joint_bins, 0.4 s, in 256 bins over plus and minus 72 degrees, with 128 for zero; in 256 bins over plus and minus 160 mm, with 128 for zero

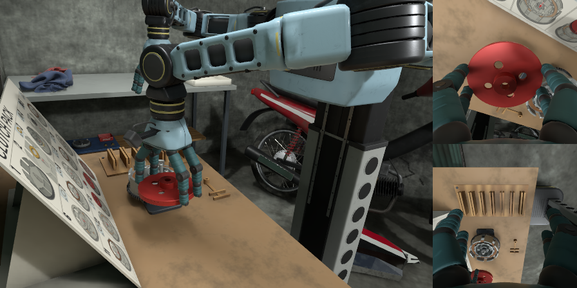R joints 83 74 -73 123 -86 99 49, 394 -282 210, 0 0 -100, -100 -1 0, 112, tips 19 -66 131, 19 66 131, -19 66 131, -19 -66 131. L joints 94 24 -106 85 -85 76 -5, 506 82 102, 0 0 -100, 43 -90 0, 98, tips 20 57 132, 19 -57 133, -19 -57 133, -19 57 132. Torso joints 703. Base. Camera 689 562 391, -47 -80 -37, -87 49 6

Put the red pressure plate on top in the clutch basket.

128 128 128 128 128 128 128 255 128 128 128 128 128 128 128 128 128 128 128 128 124 102 131 110 128 130 137 190 127 127 128 129 128 128 129 128 128 129 128 128 128 128 128 128
